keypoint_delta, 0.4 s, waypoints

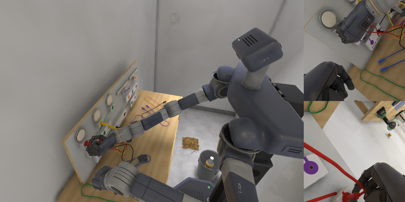R -286 619 492, -98 -7 17, -19 34 -92, 1, tips 17 34 107, 19 55 110, 6 45 62, -10 43 56, -22 41 51. L -145 642 309, -3 100 -4, 74 0 -67, 11, tips 18 -29 106, 18 -66 108, 6 -43 74, -10 -40 66, -22 -39 59. Base. Camera 878, 1 59 80, 100 -2 0

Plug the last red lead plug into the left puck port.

R504502500502495502500498493t500497500i499503500m500499501r500500500l501499501 L500500500504500497498500503t500500500i500500500m500500500r500500500l501500499 B500500500
